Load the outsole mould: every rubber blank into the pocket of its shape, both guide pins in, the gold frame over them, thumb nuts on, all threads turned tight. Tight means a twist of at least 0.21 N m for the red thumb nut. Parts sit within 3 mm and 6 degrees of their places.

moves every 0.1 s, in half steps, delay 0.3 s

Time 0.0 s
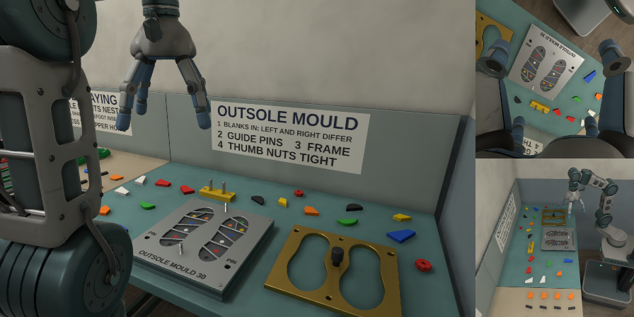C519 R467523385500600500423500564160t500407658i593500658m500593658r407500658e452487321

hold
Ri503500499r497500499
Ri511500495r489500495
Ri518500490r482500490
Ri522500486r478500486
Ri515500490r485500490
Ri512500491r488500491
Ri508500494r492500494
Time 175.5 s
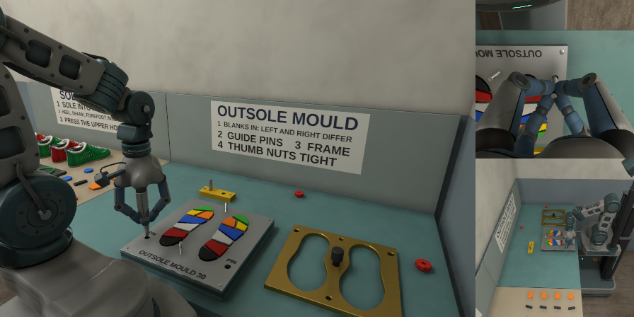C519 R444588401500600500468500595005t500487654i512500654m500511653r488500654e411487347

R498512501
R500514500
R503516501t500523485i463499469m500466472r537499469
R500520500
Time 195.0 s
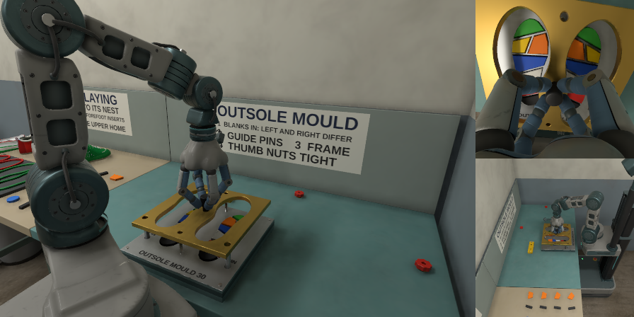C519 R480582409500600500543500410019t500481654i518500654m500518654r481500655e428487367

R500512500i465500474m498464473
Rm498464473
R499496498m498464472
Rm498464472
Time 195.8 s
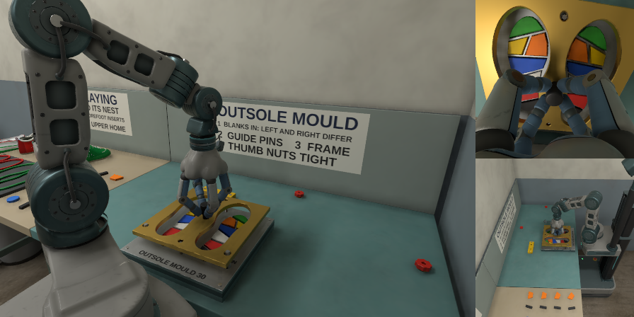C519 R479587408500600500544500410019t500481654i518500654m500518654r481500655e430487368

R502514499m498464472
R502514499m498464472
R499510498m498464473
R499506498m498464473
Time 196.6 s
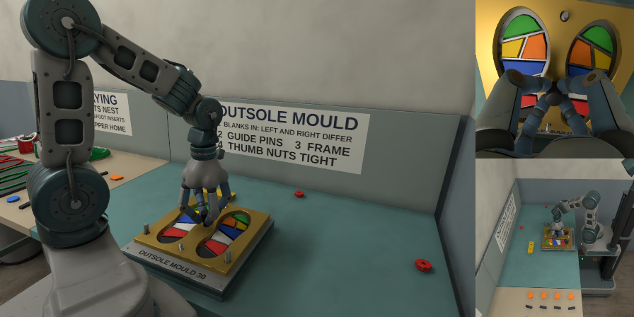C519 R480592408500600500544500410019t500480654i518500654m500518654r481500655e433487370

Rm498464473
Rm498464473
Rm498464473
Rm498464473
R500500500t500518490i472500482m498471481r531500479
Rt500506497i490500495m499490495r512500494
Rt500499500i501500500m500501500r499500500
Rt500497500i503500500m500503500r497500500
Rt500496500i504500500m500504500r496500500
hold
Rm500503500r497500500
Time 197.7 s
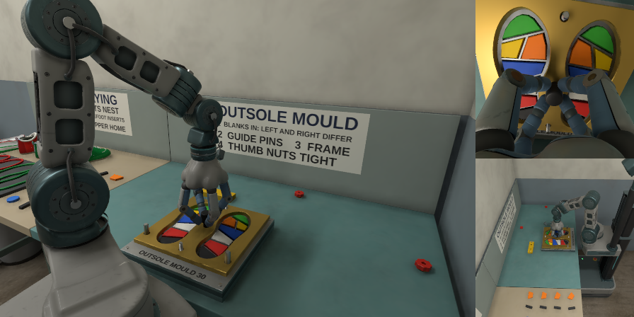C519 R480592408500600500544500410023t500479655i520500654m500520655r479500655e433487371

Rt500496501i505500501m500505501r495500501
R500498500t500495502i506500502m500506502r495500502
R500492500t500495502i506500502m500506502r495500502
R500486500i505500502
R500480500t500498501m500503501r497500501
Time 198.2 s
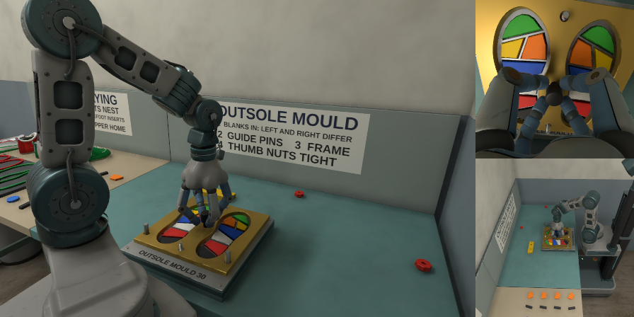C519 R480593408500600500544500410031t500475655i524500655m500524655r474500655e433487371

R500474500m500502501
R504468505500498500500
R510464513498494501500
R530466541498480501500
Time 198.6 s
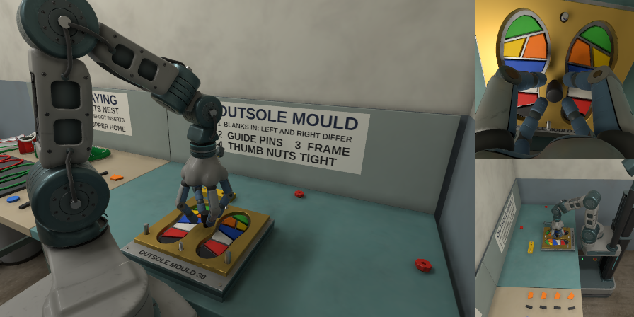C519 R479590408500600500544500410041t500470657i530500657m500530657r470500657e432487370

R550474571501468502500e550514545
R565488589501460502500e566522562
R568496594500456500500
R571500597502456499500
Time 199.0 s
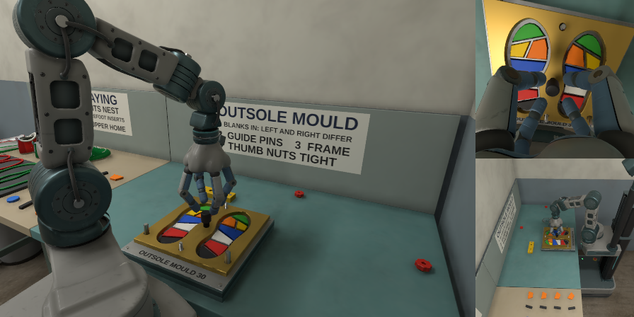C519 R482583412500600500550499413043t500469657i531500657m500531657r469500657e433487370

R571502597502456499500
R571500597502454499500
R575502595502452499500
R584502587502448499500
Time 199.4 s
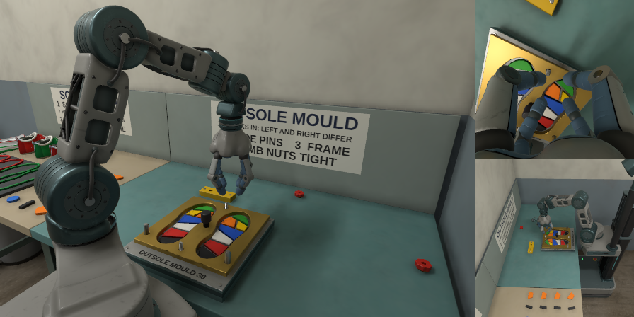C519 R496581432500600499574500432043t500469657i531500657m500531657r469500657e448492385

R594500576503444501500
R604500562503440501500
R611502550502436499500
R612502543502434499500
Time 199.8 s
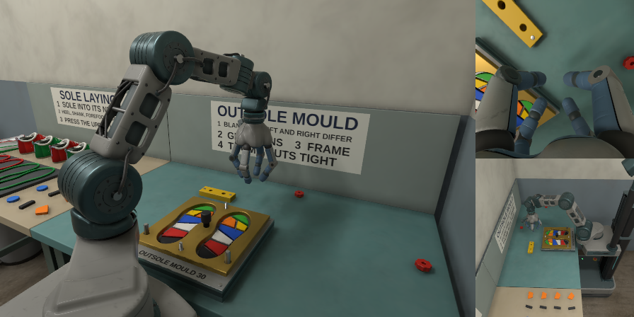C519 R512581452500600499593500463043t500469657i531500657m500531657r469500657e465500401

R610506538502436499500
R596528531502446499500e590570527
R571550525503460501500e572570518
R538566516502476499500e536548512
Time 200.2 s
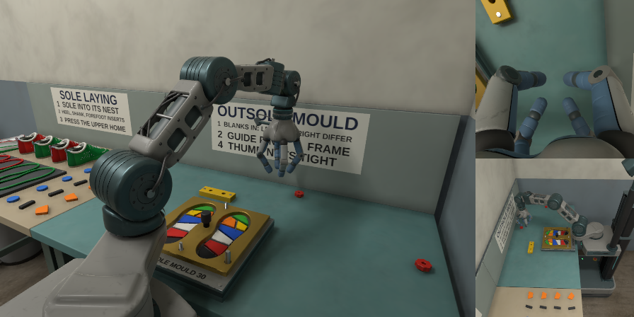C519 R535581464500600499600500508043t500469657i531500657m500531657r469500657e487512411

R516570506e508528507
R503560501t500499500
R500546500
R502526499
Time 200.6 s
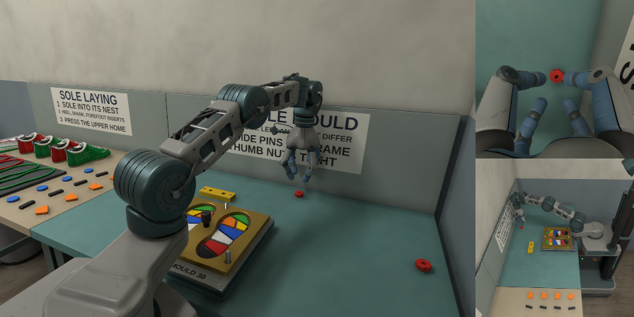C519 R550590469499600499592501538043t500469657i531500657m500531657r469500657e502525416

hold
R498500501
hold
R500502500t500504500i497500500m500496500r504500500
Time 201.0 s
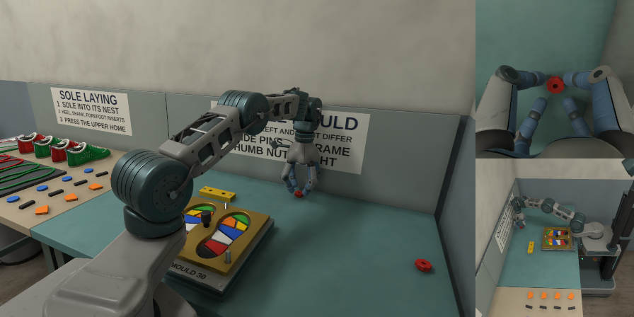C519 R551601469500600500592500539044t500468657i531500657m500531657r469500657e502528417

R500510500500498500500t500502499i497500499m500496499r504500499
R500520500t500504500i497500500m500497500r503500500
R500522500t500502499i496500499m500496498r505500498
R502518499t500503501i497500501m500497501r504500501
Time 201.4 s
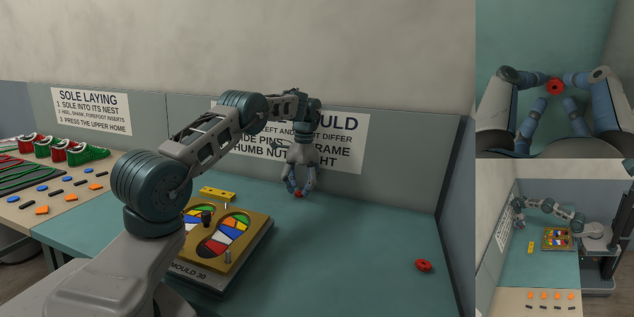C519 R551601470500600500592500539041t500470657i530500657m500530657r470500657e502528417

R501510497t500505501i496500501m500496501r504500501
Rt500502500i497500499m500496499r503500499
Rt500504500i497500500m500496500r504500500
Rt500505500i496500500m500495500r505500500
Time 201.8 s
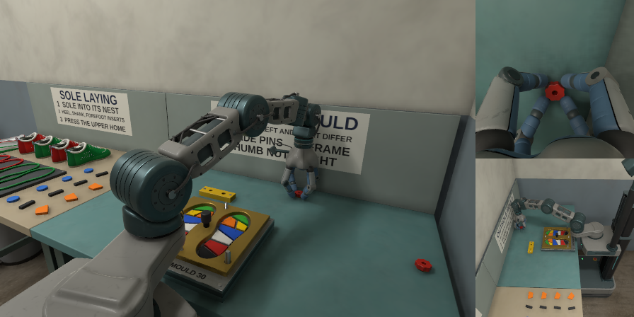C519 R551605469500600500592500540034t500473657i526500657m500526657r475500657e502530417

Ri501500501m500501501r499500501
Rt500502499i496500498m500496498r504500498
Rt500505496i490500495m500490494r510500494
Rt500508495i485500493m500483492r516500492
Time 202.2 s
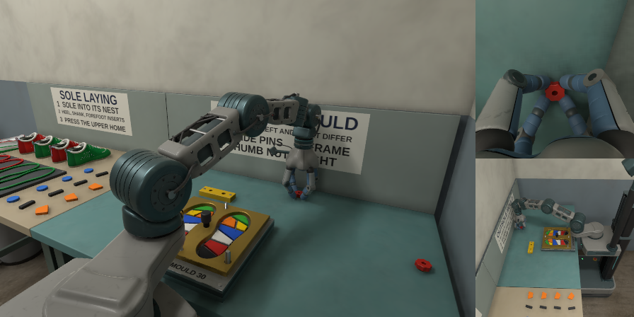C519 R551605469500600500592500540027t500477658i524500658m500523658r478500658e502529417

Rm500485493r514500493
hold
hold
R500498500
R498482501500498500500
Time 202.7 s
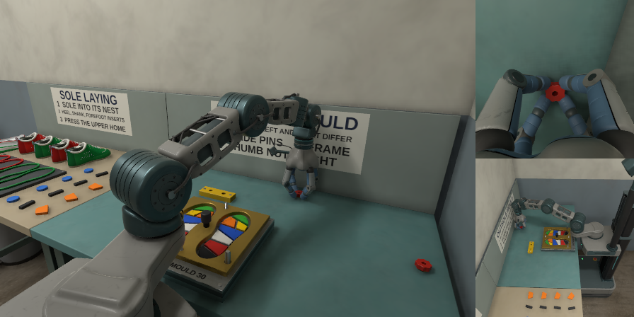C519 R551605469500600500592500540025t500478656i522500657m500522657r479500656e502530417

R495460498500494500500
R484436490500476500500
R472426482500456500500
R460438475500440500500
R454458471498430501500
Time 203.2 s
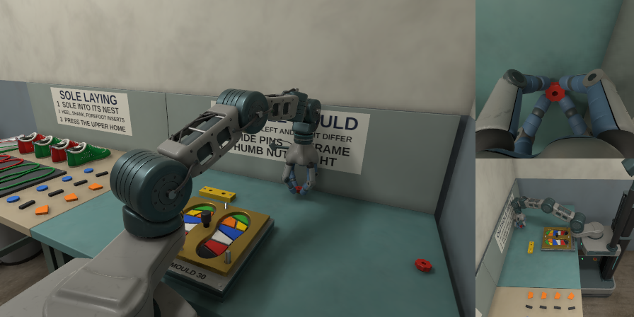C519 R550600469500600500590500543025t500478656i522500657m500522657r479500656e501528417

R450476468498424501500e451454479
R450488468498424501500
R448496469498424501500
R450498468498424501500
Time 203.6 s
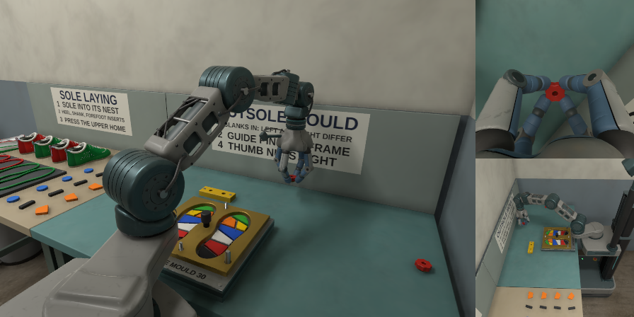C519 R541588464500600500561500579025t500478656i522500657m500522657r479500656e493515412

R452500467498422501500
R450498468500422500500
R450498468500424500500
R450500468498424501500
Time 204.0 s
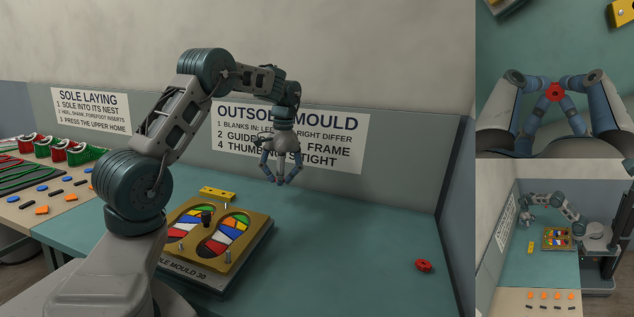C519 R530587457500600500509500600025t500478656i522500657m500522657r479500656e483506407

R451500470498424501500t500507497i487501494r513501494
R451500470498424501500i487501494r513501494e458480475
R450498468498422501500i487501494r513501494e458480475
R450498468500422500500i487501494r513501494e459480473
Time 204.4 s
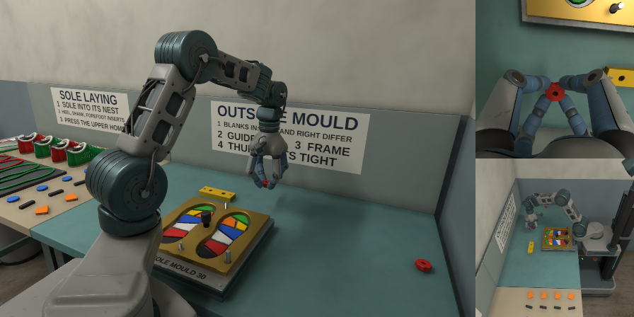C519 R520587450500600500454500589025t500478656i522500657m500522657r479500656e474499401

R452500467500424500500i487501494r513501494
R450500468498424501500i487502494r513502494
R450500468498424501500i487502494r513502494
R451500470500424500500i487502494r513502494
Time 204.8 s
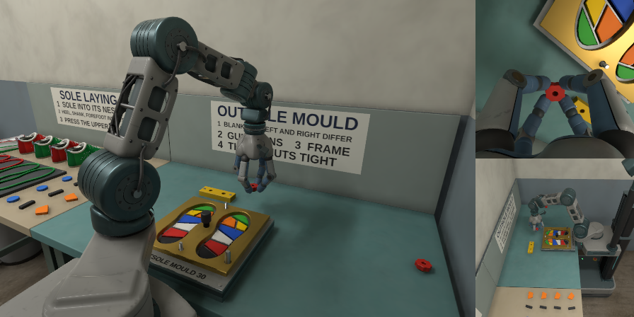C519 R509587443500600500413500549025t500478656i522500657m500522657r479500656e465494395

R451502470500424500500i487502494r513502494
R452502472498426501500i487502494r513502494
R462506476498440501500i486502494r513502494
R475506483500460500500i486502493r513502494
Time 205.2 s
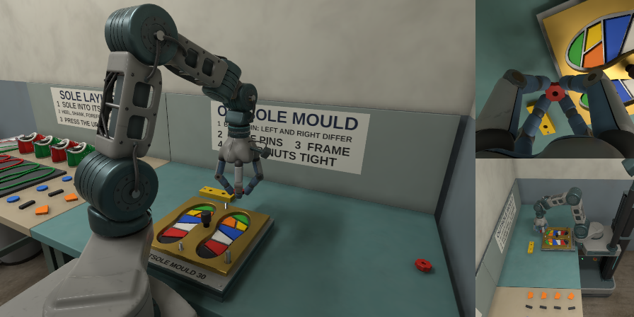C519 R499587436500600501400500495025t500478656i522500657m500522657r479500656e457490388

R487504491500480500500i486502493r513502494
Ri487502494r513502494
Ri487502494r513502494
Ri487502494r513502494
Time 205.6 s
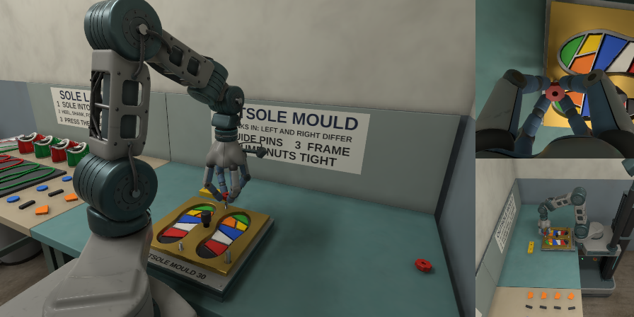C519 R491588432500600500409501458025t500478656i522500656m500522657r479500656e452488383

Ri487502494r513502494
R501504502i487502494r513502494
R501508502i487502494r513502494
R501508502i487502494r513502494
R500508500i487502494r513502494
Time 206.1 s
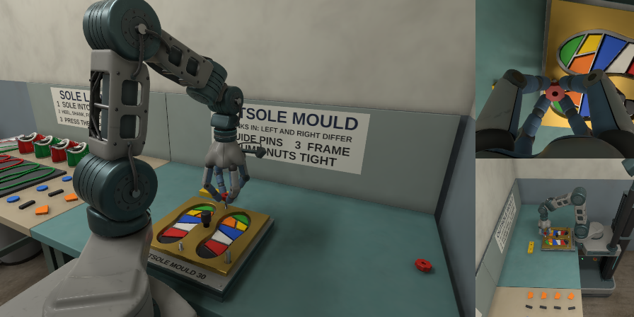C519 R491588431500600500410500457025t500478656i522500656m500522657r479500657e451488382

R500510500i487502494m500485493r513502494
R500510500i487502494r513502494
R500506500i487502494r513502494
R502502499i487502494r513502494
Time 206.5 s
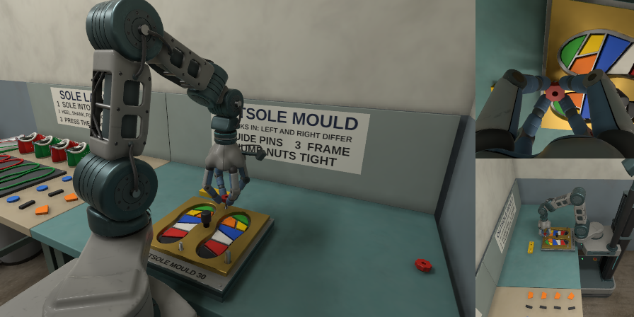C519 R491590432500600500410500457025t500478656i522500656m500522657r479500657e452488383

Ri487502494r513502494
Ri487502494r513503494
Ri487503494r513503494
R500504500t500506498i487503494r513503494
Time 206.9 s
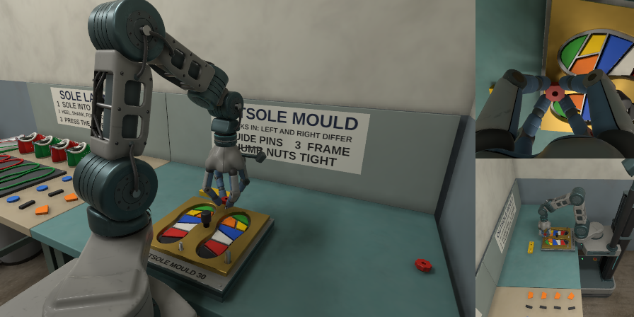C519 R491592432500600500410500457025t500478656i522500656m500522657r479500657e453488384

R500510500i487503494r513503494
R500512500i487503494r513503494
R502510499500504500500i487503494r513503494
R502506499500530500500i487503494r513503494
R502502499500562500500t500506497i487503494r513503494
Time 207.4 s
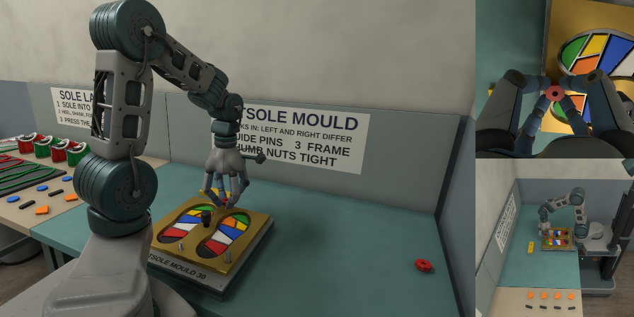C519 R491593432500600500410500457025t500478657i522500656m500522657r479500657e453488384

R502502499500592500500i487503494r513503494
R502502499500612500500i487503494r513503494
R502502499500620500500i487503494r513503494e490506507
R502502499500622500500i487503494r513503494
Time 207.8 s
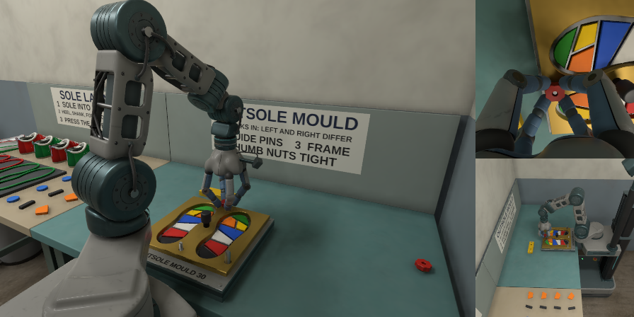C519 R491594432500600500401500486025t500478657i522500656m500522657r479500657e453489385

R502500499500624500500i487503494r513503494
R502502499500622500500i487503494r513503494
R500502500500622500500i487503494r513503494
R501502502498622501500i487503494r513503494
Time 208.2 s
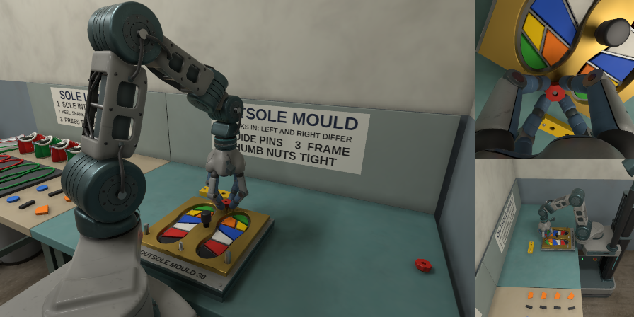C519 R491594432500600500426500568025t500478656i522500656m500522657r479500657e451490386

R501502502498622501500i487503494r513503494
R501502502500622500500i487503494r513503494
R500502500502622499500i487503494r513503494
R501502502500620500500i487503494r513503494
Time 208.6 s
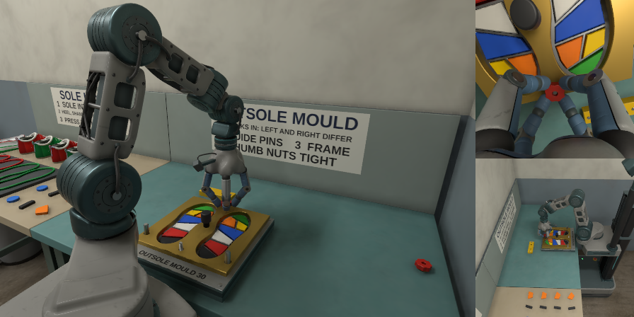C519 R491594432500600499507501600025t500478656i522500656m500522657r479500657e451490386

R501502502500620500500i487503494r513503494
R501502502500622500500i487503494r513503494
R501502502500622500500i487503494r513503494
R503502501500622500500i487503494r513503494
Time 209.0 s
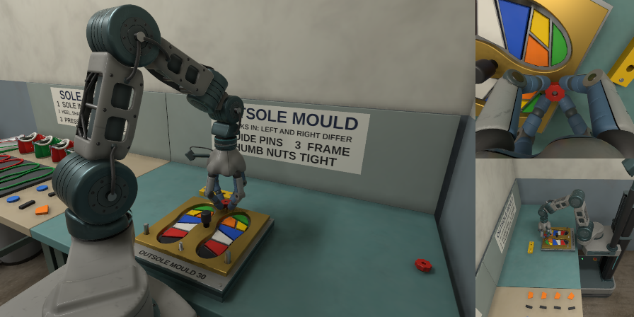C519 R491594431500600500582500557025t500478657i522500656m500521656r479500657e450491387

R503502501500622500500i487503494r513503494e492508502
R501502502500622500500i487503494r513503494
R501500502501620497500i487503494r513503494
R503502501499620498500i487503494r513503494
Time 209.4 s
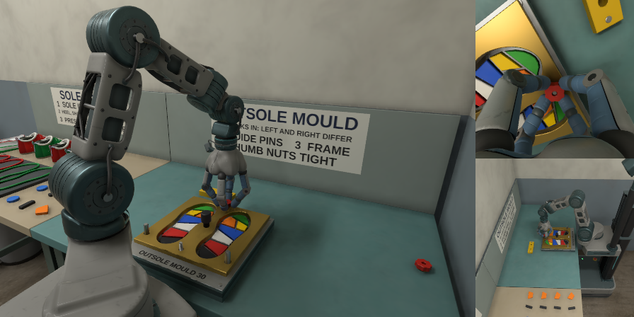C519 R491594431499600500596500471025t500478657i522500656m500521656r479500657e450491387

R503502501500622500500i487503494r514503494
R503502501500620500500i487503494r513503494
R503502501499604498500t500506498i487503494r514503494
R503502501499580498500i487503494r514503494
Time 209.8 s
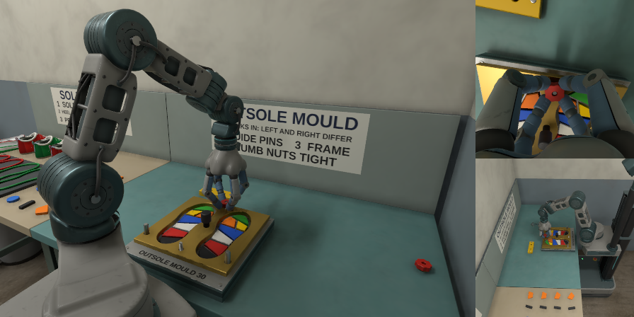C519 R491594431500600499537500407025t500478656i522500656m500521656r479500657e448492387

R503502501502546499500i487503494r514503494
Ri487503494r514503494
R503502501500502500500i487503494r514503494
Ri487503494r514503493
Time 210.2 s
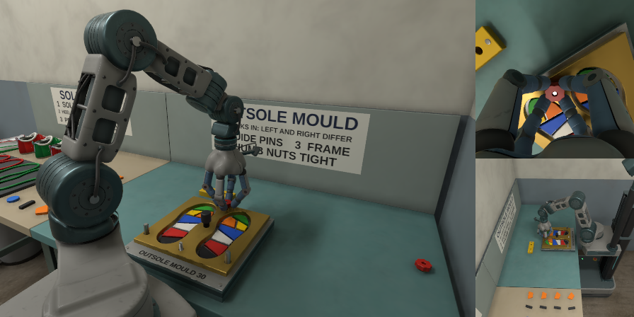C519 R491594432500600500470499405025t500478657i522500656m500522657r479500657e448492387

Ri487503494r514503493
Rt500504498i490502496m500489495r510502495
Rt500501500i497501499m500496499r503501499
Rt500499500i501500500m500501500r499500500
Rt500497500i503500500m500503500r497500500
Rt500495500i505500500m500505500r495500500
hold
Ri502500500
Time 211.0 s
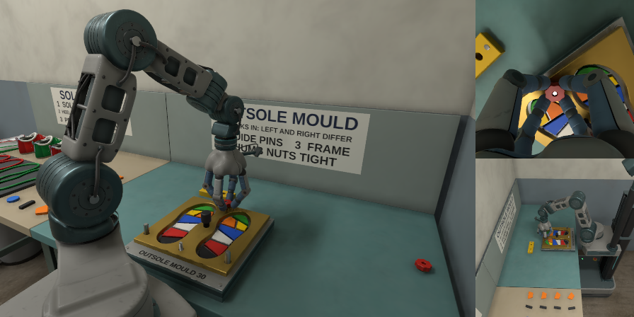C519 R491594432500600500467500406027t500477657i523500657m500523657r477500657e448492387

Rt500498500i501500500m500502500r498500500
R500498500500494500500i501500500r498500500
R500498500500470500500i502500500
R500500500500438500500i502500500m500501500
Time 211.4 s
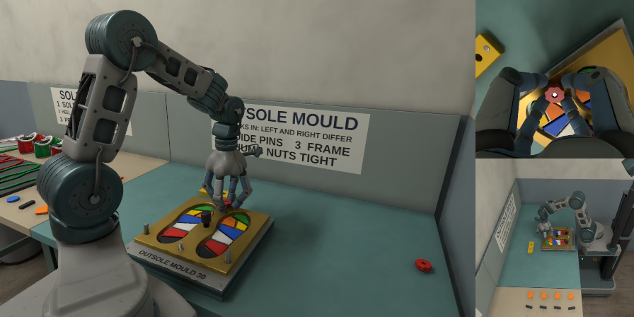C519 R491594432500600500467500406036t500473657i527500657m500527657r473500657e449492387

R500500500500408500500i501500500
R500500500500388500500i501500501
R500498500500380500500t500499501
R500498500500380500500e497502499
